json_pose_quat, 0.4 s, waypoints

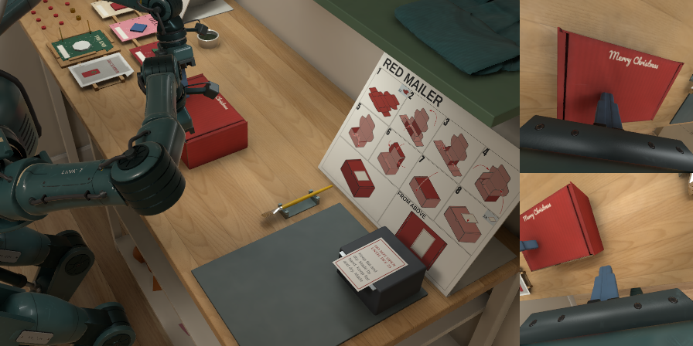R 407 -150 139, 19 22 -96, -9 -97 -24, 0. L 512 41 96, -2 -30 -95, -4 -95 30, 0. Base. Camera 16 -1075 965, 39 61 -68, 84 -54 0
{"right": {"position": [0.407, -0.150, 0.139], "rotation": [0.114, -0.988, 0.057, -0.090], "gripper": 0.000}, "left": {"position": [0.512, 0.041, 0.096], "rotation": [0.154, 0.988, -0.020, -0.009], "gripper": 0.000}, "base": [0.000, 0.000, 0.000]}

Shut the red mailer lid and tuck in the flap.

{"right": {"position": [0.403, -0.263, 0.149], "rotation": [0.225, -0.943, 0.194, -0.150], "gripper": 0.032}, "left": {"position": [0.512, 0.041, 0.088], "rotation": [0.153, 0.988, -0.020, -0.010]}}
